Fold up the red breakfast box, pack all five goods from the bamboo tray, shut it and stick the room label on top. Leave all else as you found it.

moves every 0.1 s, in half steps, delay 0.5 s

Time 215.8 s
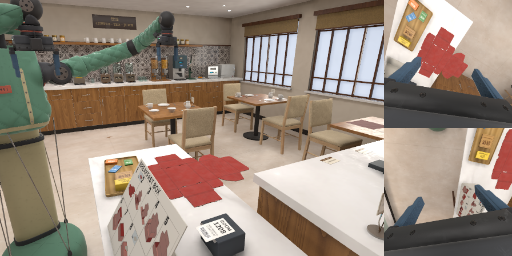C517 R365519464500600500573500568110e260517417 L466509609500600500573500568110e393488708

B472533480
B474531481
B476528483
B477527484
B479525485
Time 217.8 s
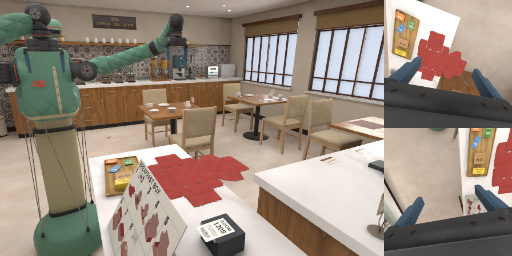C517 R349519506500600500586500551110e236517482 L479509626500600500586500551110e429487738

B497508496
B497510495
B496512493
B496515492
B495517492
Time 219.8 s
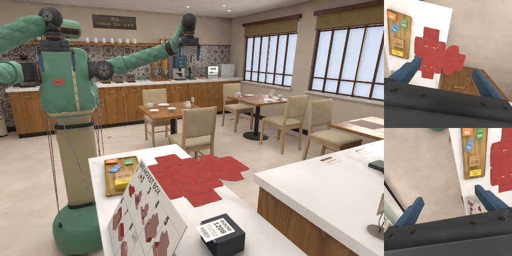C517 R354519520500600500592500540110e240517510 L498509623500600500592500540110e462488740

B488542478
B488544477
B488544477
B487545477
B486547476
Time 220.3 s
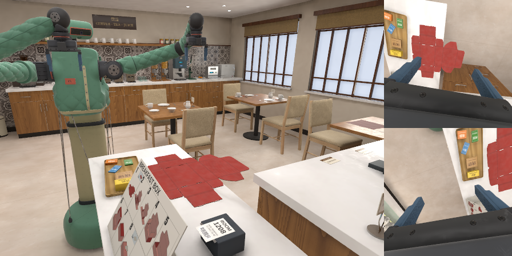C517 R358519528500600500594500534110e244517526 L509509621500600500594500533110e481488740

B486549475
B486549475
B486549475
B486549475
B486551474
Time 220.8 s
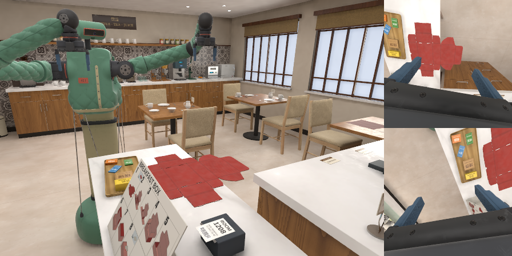C517 R364519537500600500597500526110e249517544 L521509616500600500597500525110e503488738

B486551474
B485553472
B485552473
B485553474
B485553474
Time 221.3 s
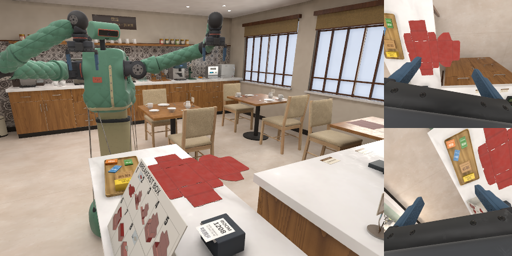C517 R371519546500600500599500517110e257517564 L535509611500600500599500516110e529488734

B485553472
B486552473
B485553473
B485554472
B485553473
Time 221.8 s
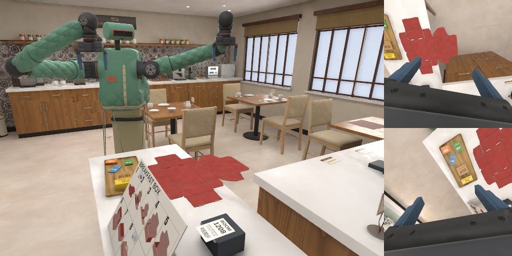C517 R380519555500600500600500507110e268517584 L549509604500600500600500507110e554488727

B485553473
B485553473
B486552473
B485552473
B485551474
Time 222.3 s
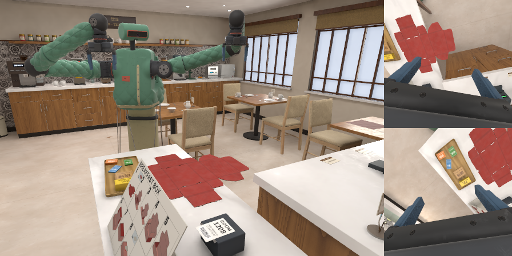C517 R389519563500600500600500497110e281517603 L562509595500600500600500497110e580488716

B486551474
B486551474
B486550474
B486549475
B486549475
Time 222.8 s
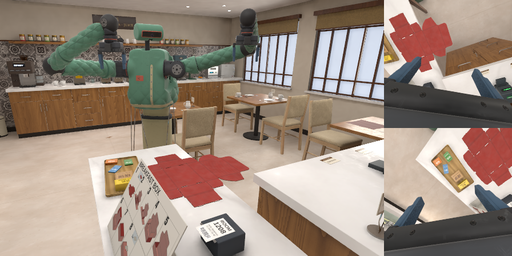C517 R399519571500600500599500487110e295517621 L575509585500600500599500487110e604488704

B487546476
B487546476
B487546477
B488544478
B488543478
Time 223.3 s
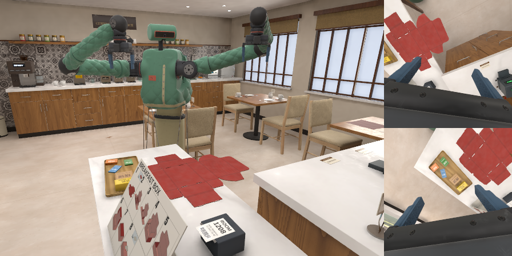C517 R409519577500600500597500478110e311517636 L586509574500600500597500477110e626488690

B488541478
B488540479
B489539480
B489537481
B490535482
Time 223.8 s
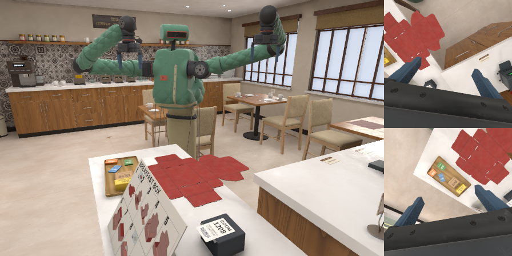C517 R419519581500600500595500470110e326517649 L595509564500600500595500469110e645488676

B490534483
B490533483
B491531484
B492529485
B492529485
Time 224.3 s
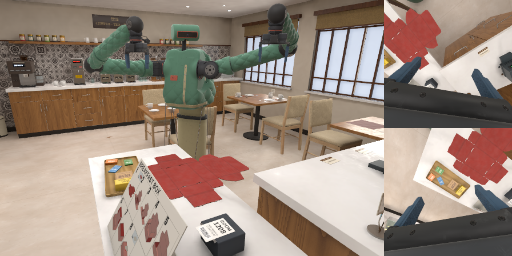C517 R428519585500600500593500462110e340517659 L602509554500600500593500462110e660488662

B492527486
B493524487
B493522489
B494520490
B494519490
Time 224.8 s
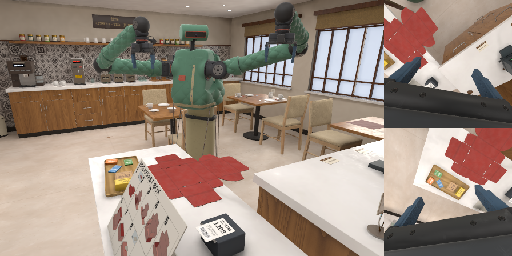C517 R435519587500600500590500457110e352517667 L607509546500600500590500457110e672488650

B495517491
B496515492
B496513493
B497511494
B497509496
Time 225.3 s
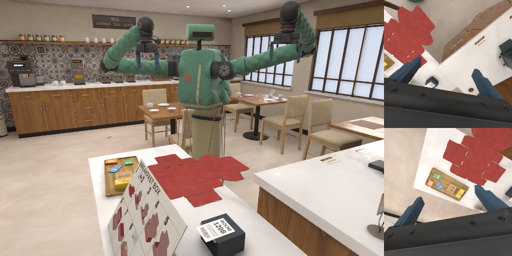C517 R441519588500600500588500453110e361517672 L610509539500600500588500453110e680488641

B498507497
B498505497
B499503498
B500502499
B501504498
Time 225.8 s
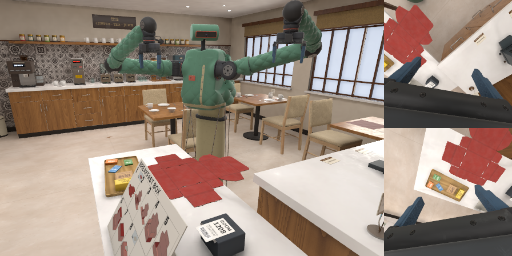C517 R444519589500600500587500451110e367517675 L612509535500600500587500450110e684488635

B502508495
B503514492
B504519489
B505524486
B506529484
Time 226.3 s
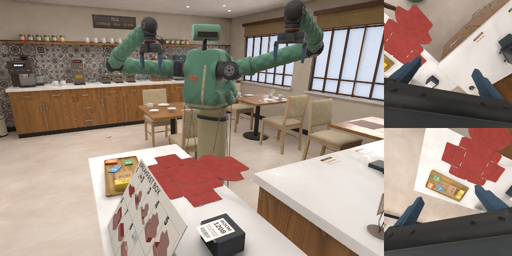C517 R445519589500600500587500450110e369517675 L613509534500600500586500450110e686488633

B507534481
B508538478
B509540477
B510544475
B510545474
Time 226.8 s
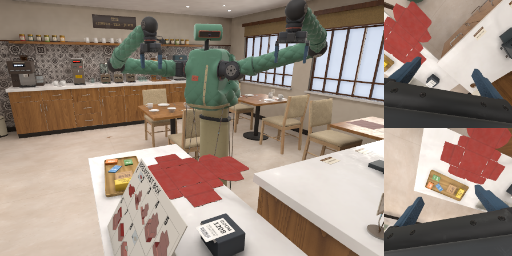C517 R446519586500600500585500447110e373516674 L612509526500600500585500447110e688488622

B510548473
B510548473
B511550472
B511548472
B511547473
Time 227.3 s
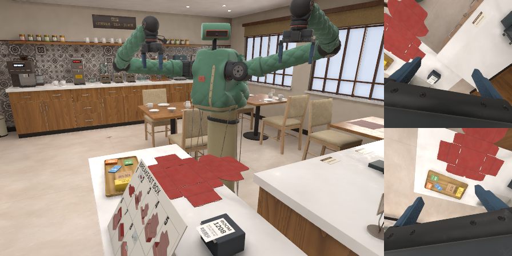C517 R448519580500600500580500441110e382517674 L609509507500600500580500440110e693488596

B510546474
B509543476
B509541476
B508537479
B507534481
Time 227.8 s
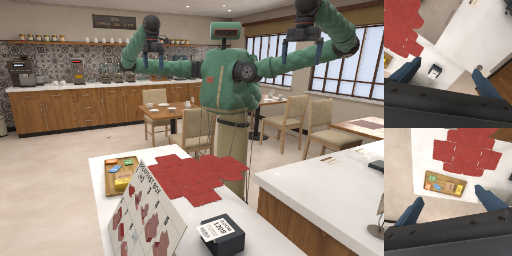C517 R451519571500600500574500433110e394517671 L603509482500600500574500433110e695488563

B506529484
B506525485
B504519489
B503513492
B502508495
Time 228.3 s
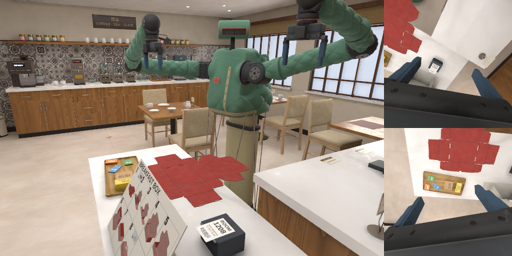C517 R451519563500600500568500426110e404517669 L595509461500600500568500426110e695488534

hold
hold
hold
hold
hold
